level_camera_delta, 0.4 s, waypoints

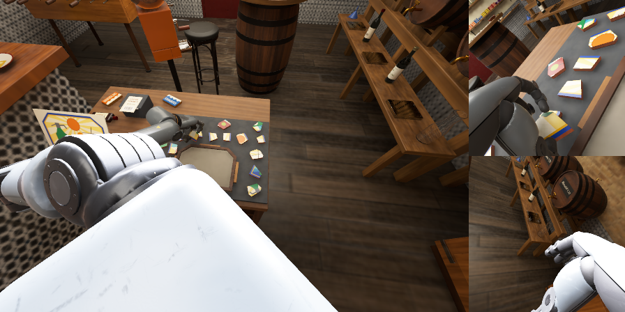R 532 168 107, 0 100 0, 73 0 68, 96, tips 17 -13 122, 29 106 123, 6 107 125, -18 107 121. L -190 638 524, 1 100 3, -54 3 -84, 23, tips 17 -19 108, 26 -72 109, 6 -44 64, -13 -42 57. Base. Head 47 57. Camera 1514, 0 84 54, 100 0 0

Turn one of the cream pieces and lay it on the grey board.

R500500500 L496502474499535500489t501492497i500508497m500499499r500499499 B500500500 E500500
